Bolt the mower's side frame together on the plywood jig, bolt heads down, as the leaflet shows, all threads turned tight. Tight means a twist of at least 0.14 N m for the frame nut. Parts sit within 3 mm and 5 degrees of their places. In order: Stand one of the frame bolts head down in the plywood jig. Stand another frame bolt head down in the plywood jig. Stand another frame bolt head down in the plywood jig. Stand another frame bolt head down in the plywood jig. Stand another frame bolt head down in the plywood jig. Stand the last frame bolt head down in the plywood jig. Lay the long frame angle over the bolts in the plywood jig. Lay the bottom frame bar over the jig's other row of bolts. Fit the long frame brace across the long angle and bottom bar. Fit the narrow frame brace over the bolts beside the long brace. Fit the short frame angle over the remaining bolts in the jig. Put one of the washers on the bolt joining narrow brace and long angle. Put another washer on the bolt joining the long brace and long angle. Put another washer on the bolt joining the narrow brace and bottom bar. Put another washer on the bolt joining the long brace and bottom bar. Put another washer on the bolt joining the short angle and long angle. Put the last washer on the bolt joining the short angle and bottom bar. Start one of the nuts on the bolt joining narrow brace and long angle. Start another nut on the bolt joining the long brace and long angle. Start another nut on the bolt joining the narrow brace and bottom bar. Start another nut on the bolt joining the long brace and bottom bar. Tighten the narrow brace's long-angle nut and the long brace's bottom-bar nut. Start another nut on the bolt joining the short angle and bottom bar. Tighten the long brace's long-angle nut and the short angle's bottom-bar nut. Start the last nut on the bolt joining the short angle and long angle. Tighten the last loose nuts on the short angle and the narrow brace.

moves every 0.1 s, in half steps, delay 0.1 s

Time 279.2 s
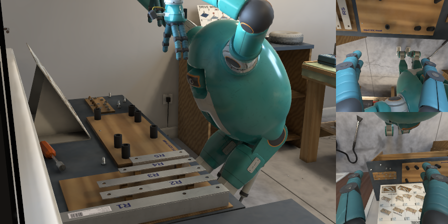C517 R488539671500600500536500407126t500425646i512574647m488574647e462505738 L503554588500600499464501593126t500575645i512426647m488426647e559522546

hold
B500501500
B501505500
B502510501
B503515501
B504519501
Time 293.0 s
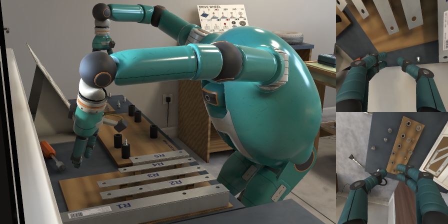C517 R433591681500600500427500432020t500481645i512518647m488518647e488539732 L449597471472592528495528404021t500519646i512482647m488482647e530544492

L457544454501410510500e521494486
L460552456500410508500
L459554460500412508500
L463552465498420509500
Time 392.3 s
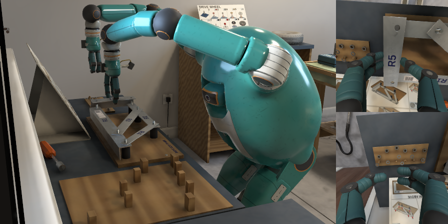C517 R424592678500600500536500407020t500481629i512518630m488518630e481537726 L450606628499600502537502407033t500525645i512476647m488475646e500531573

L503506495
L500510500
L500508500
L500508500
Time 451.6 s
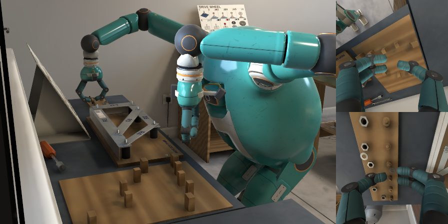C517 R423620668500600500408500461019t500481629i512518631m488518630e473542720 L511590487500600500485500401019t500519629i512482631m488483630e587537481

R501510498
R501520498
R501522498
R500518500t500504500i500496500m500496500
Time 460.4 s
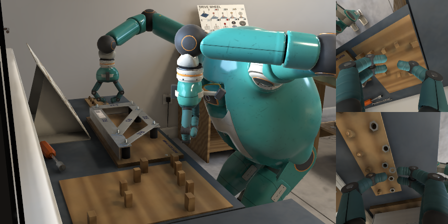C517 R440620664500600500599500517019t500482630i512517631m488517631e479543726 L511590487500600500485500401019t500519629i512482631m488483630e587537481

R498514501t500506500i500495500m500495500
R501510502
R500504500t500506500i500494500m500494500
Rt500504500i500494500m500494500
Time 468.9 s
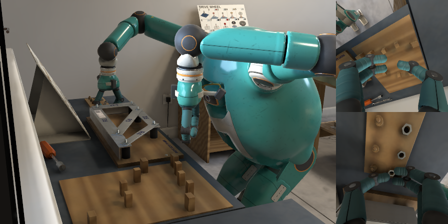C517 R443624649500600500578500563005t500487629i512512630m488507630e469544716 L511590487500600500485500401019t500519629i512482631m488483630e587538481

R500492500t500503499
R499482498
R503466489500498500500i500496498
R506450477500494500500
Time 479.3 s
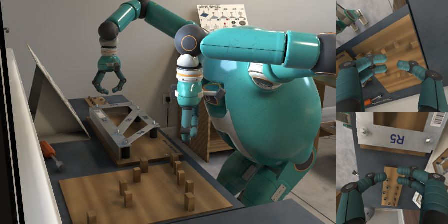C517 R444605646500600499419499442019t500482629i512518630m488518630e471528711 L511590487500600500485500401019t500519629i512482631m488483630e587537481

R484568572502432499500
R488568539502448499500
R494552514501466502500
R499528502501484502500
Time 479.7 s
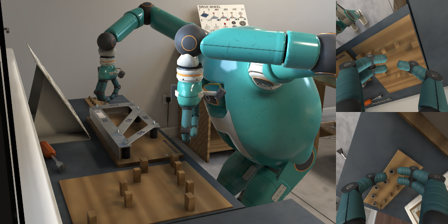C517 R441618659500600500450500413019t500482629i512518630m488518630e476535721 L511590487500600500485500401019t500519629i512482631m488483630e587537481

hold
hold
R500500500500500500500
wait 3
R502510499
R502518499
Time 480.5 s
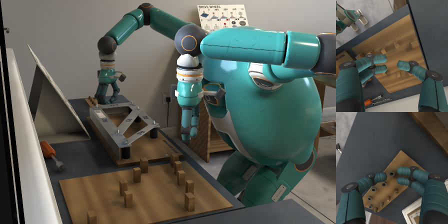C517 R441620659500600500454500411019t500482629i512518630m488518630e476536721 L511590487500600500485500401019t500519629i512482631m488483630e587537481

R502520499
R500516500t500505500i500496500m500496500
R500510500i500495500m500495500
Rt500505500
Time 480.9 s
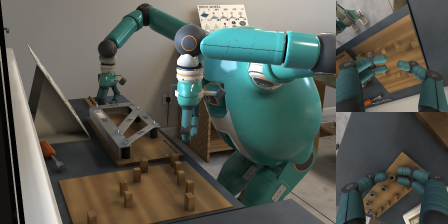C517 R441624659500600500454500411018t500482629i512517630m488517630e475537720 L511590487500600500485500401019t500519629i512482631m488483630e587537481

R500502500t500503500i500495500m500495500
Rt500503500i500495500m500495500
hold
Rt500498500i500495500m500501500
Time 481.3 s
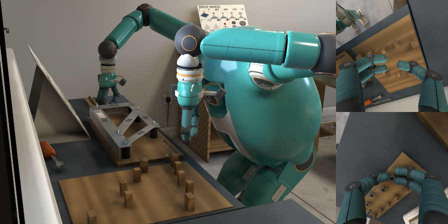C517 R441624659500600500454500411008t500487629i512512630m488512630e475537720 L511590487500600500485500401019t500519629i512482631m488483630e587537481

Ri500495500
hold
Rt500501500i500501500m500499500
Rt500504499i500500499m500497499
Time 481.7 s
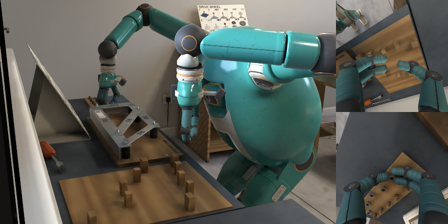C517 R441624659500600500454500411007t500486629i512507630m488512630e475537720 L511590487500600500485500401019t500519629i512482631m488483630e587537481

hold
Rm500497499
R500500500
R500492500
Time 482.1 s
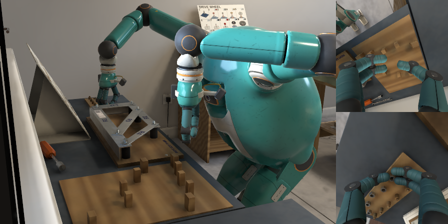C517 R441624659500600500454500411005t500487629i512506629m488512630e475537720 L511590487500600500485500401019t500519629i512482631m488483630e587537481

R499484498500498500500m500496499
R502474491500488500500t500503499i500499500
R506468479500476500500
R510460457500454500500e486478475
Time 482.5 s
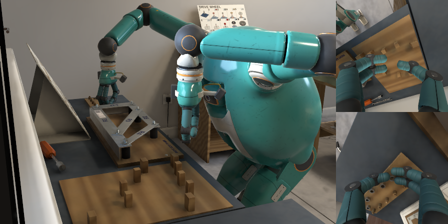C517 R442620658500600500459500409005t500487629i512506629m488512631e475536720 L511590487500600500485500401019t500519629i512482631m488483630e587537481

R513456438500434500500e477468459
R515452425500420500500e473468450
R516452420502414499500
R517456418500412500500
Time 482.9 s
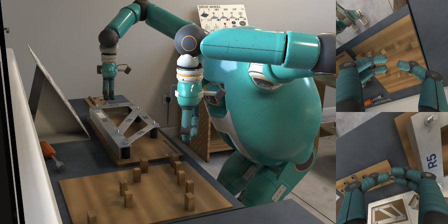C517 R445610644500600500510500401004t500488630i512506629m488512631e471531712 L511590487500600500485500401019t500519629i512482631m488483630e587537481

R518464413500412500500
R519476409500412500500
R520484405499410498500e469482415
R522494404500410500500e472486412
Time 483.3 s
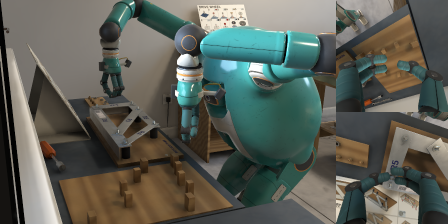C517 R449603624500600500570500429004t500488630i512506629m488512631e464526698 L511590487500600500485500401019t500519629i512482631m488483630e587537481

R521498402500410500500e474496412
R521500402500410500500e477504409
R519500403500412500500e482508411
R521500402498412501500e486512410
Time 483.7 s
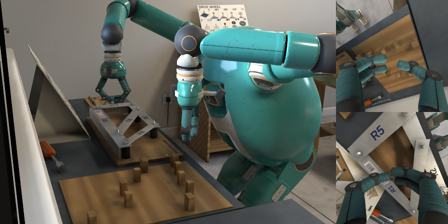C517 R454603603500600501599500489004t500488630i512506629m488512631e458525677 L511590487500600500485500401019t500519629i512482631m488483630e587537481

R521500402498410499500e490518409
R521502402500410500500e496520409
R521506402500410500500e501524406
R522506404498410501500e507524410
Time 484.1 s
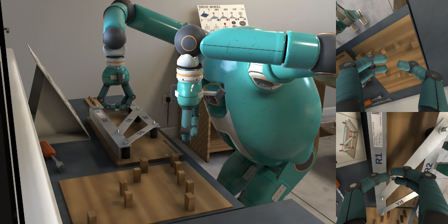C517 R459603581500600501584500554004t500488630i512506629m488512631e456528657 L511591487500600500485500401019t500519629i512482631m488483630e587537481

R520508406498412501500e512528413
R519510415500420500500e516530420
R516510427500432500500e518528428
R509504447498450501500e515518452
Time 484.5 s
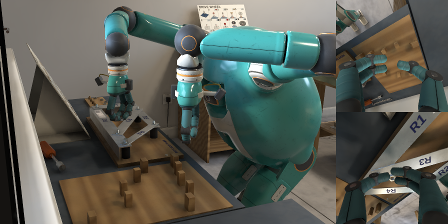C517 R463605561501600501536499593004t500488630i512506629m488512631e459535637 L511591487500600500485500401019t500519629i512482631m488483630e587537481

R506504469498468501500m500495497
R504502484498484501500
hold
R500500500
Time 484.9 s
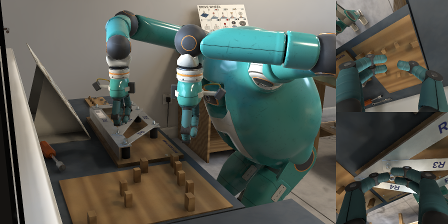C517 R465606555500600500516500599004t500487630i512506629m488512631e462538629 L511590487500600500485500401019t500519629i512482631m488483630e587537481

hold
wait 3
R486508496
R476514490
R481518491
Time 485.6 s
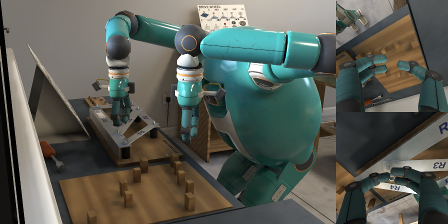C517 R464606555500600500516500599004t500487630i512506629m488512631e461538629 L511590487500600500485500401019t500519629i512482631m488483630e587537481

R490516495
R496514499
R500512500
hold
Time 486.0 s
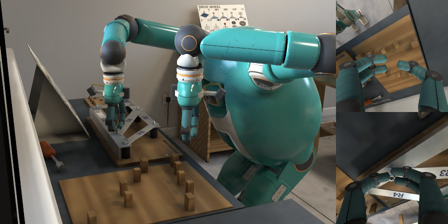C517 R461610553500600500516500599004t500487630i512506629m488512631e461541628 L511590487500600500485500401019t500519629i512482631m488483630e587537481

hold
R500502500
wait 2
R501502502500542500500t500505497i500498499m500494497e502492499
R503502503500586500500t500506497m500493497
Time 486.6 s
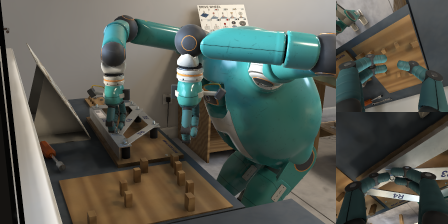C517 R461610553500600500516500599004t500488630i512506629m488512630e461541628 L511590487500600500485500401019t500519629i512482631m488483630e587537481

R504502505500602500500i500498499e504482501
R503502503500602500500
R505502503500604500500e506484498
R507502502500604500500
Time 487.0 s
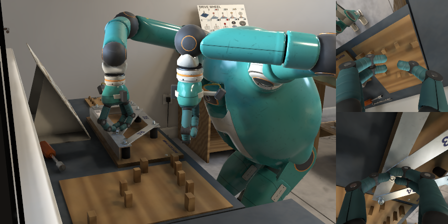C517 R461611554500600500576500565003t500488629i512504628m488512631e462538628 L511590487500600500485500401019t500519629i512482631m488483630e587537481

R506500500500602500500e511478495
R508500498500602500500
R508500498500604500500e512480492
R505500496499602498500e510484493
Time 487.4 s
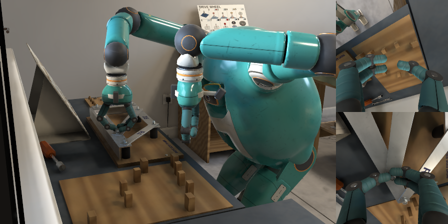C517 R463611555499600500600501493001t500489629i512504628m488511630e464534627 L511590487500600500485500401019t500519629i512482631m488483630e587537481

R505500494499604498500
R505500494500602500500e516480489
R505500494500602500500
R502500493500602500500e517482487
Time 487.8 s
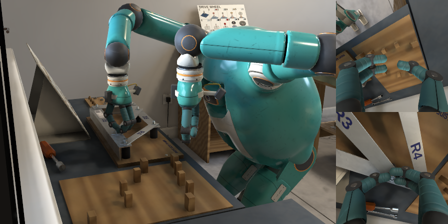C517 R464611554500600500566500425001t500489629i512504628m488511631e467530626 L511590487500600500485500401019t500519629i512482631m488483630e587537481

R502500493500602500500
R500500492500602500500e519482486
R500500492500602500500e521482486
R498500492500602500500e519484488
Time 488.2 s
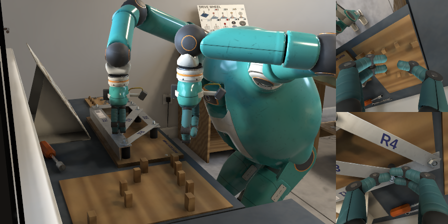C517 R464611553500600500504500400001t500489629i512504628m488511631e470526623 L511590487500600500485500401019t500519629i512482631m488483630e587537481

R496500495500602500500e507496496
R494500495500602500500
R495500497500602500500e500502500
R495500497500604500500
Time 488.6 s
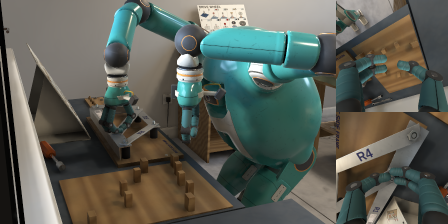C517 R463611552500600500427500432001t500489629i512504628m488511631e473525621 L511590487500600500485500401019t500519629i512482631m488483630e587537481

R495500497500604500500e500502500
R496500499500602500500e496506499
R494500502500602500500
R494500502500602500500i500499500m500492496e501498502
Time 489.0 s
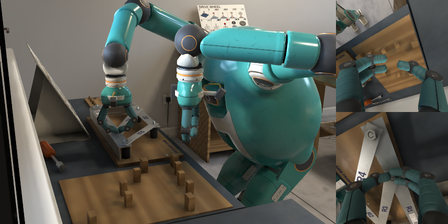C517 R462611551500600500400500504001t500489629i512504628m488511631e472525621 L511590487500600500485500401019t500519629i512482631m488483630e587537481

R497500503500604500500
R497500503500602500500e495502506
R497500505500602500500
R497500505500596500500t500503498m500494497
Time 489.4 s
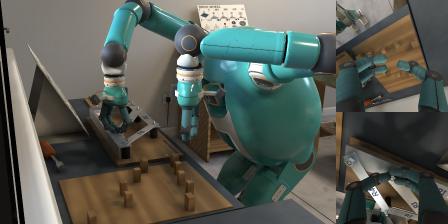C517 R461611552500600500431500572001t500489629i512503628m488511631e472525621 L511590487500600500485500401019t500519629i512482631m488483630e587537481

R499500502500560500500t500501499m500498499
R500500500500522500500t500499500i500501500m500501500
Rt500498500i500503500m500502500
Rt500496500i500504500m500503500
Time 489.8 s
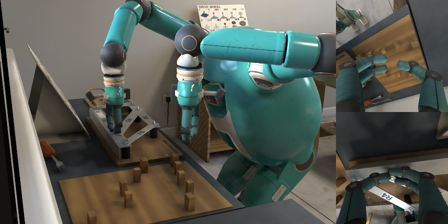C517 R461611553500600500471500596002t500488629i512503628m488512631e473524621 L511590487500600500485500401019t500519629i512482631m488483630e587537481

Rt500495500i500505500m500504500
Rt500495500i500510501m500505500
Rt500497500i500509502m500503500
Rt500499500i500508502m500500499
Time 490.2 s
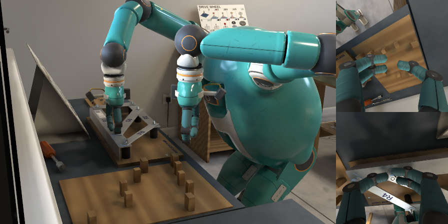C517 R461611552500600500471500596012t500484629i512508628m488516631e473524621 L511590487500600500485500401019t500519629i512482631m488483630e587537481

Rm500499500
hold
Rt500499500i500502500m500501500
Rm500501500
R500496500
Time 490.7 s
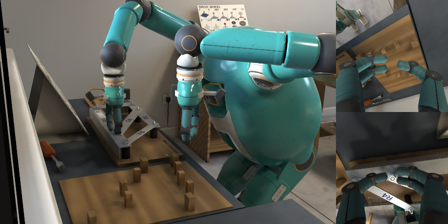C517 R461611553500600500471500596017t500482629i512516630m488517631e473524621 L511590487500600500485500401019t500519629i512482631m488483630e587537481

R501480502500496500500
R498462509500490500500
R492468538500474500500
R485482571500456500500e477470563
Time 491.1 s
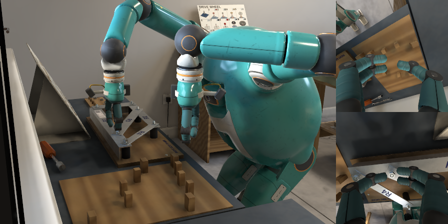C517 R460607553500600500468500595019t500482629i512517630m488518631e473522623 L511590487500600500485500401019t500519629i512482631m488483630e587537481

R481494597500442500500e470470588
R476498611500434500500e464480604
R476500617500432500500e466490612
R476502617502434499500e475496612
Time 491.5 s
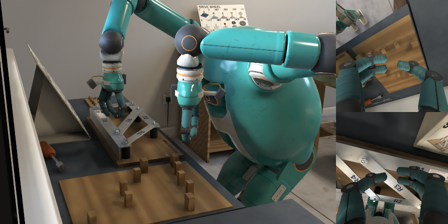C517 R456604573500600499432500574019t500482629i512517630m488518631e467516641 L511590487500600500485500401019t500519629i512482631m488483630e587537481

R474500618502434499500e479504614
R476500617502434499500e482518622
R476502617502434499500e487532625
R474504618502434499500e500530621
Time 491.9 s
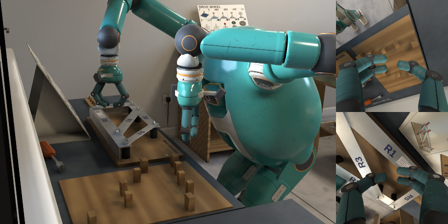C517 R451604599500600499405500531019t500482629i512517630m488518631e462517668 L511590487500600500485500401019t500519629i512482631m488483630e587537481

R476510617502434499500
R476518616502434499500
R475526614500434500500
R477532613501434502500e535532596
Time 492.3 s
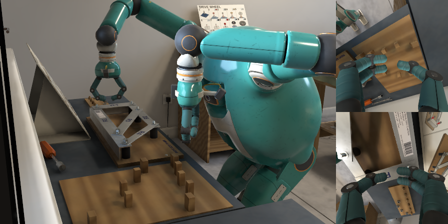C517 R446606625500600500402500482019t500482629i512517630m488518631e463524694 L511590487500600500485500401019t500519629i512482631m488483630e587537481

R479536613502434501500
R478536609502432499500
R477536607502436499500
R479534600502442499500
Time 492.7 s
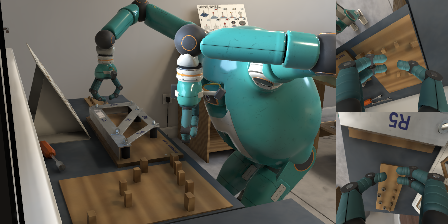C517 R441614649500600500423500437019t500482629i512517630m488518631e471532714 L511590487500600500485500401019t500519629i512482631m488483630e587537481

R485526575500454500500
R489516549500470500500
R496508522502484501500
hold
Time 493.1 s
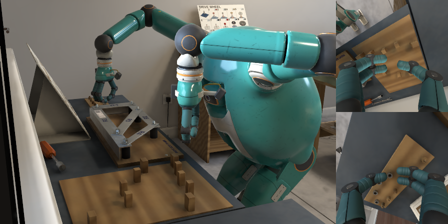C517 R437620666500600499448500414019t500482629i512517630m488518631e479538724 L511590487500600500485500401019t500519629i512482631m488483630e587537481

R500500500500500500500
hold
hold
hold
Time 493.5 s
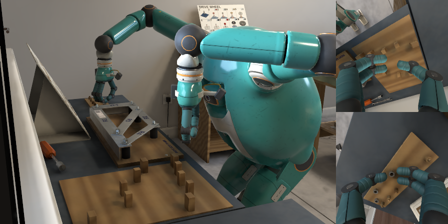C517 R437620667500600500450500413019t500482629i512517630m488518631e479538725 L511590487500600500485500401019t500519629i512482631m488483630e587537481

hold
R500508500
R501518502
R501520502
R500516500t500505500i500496500m500496500
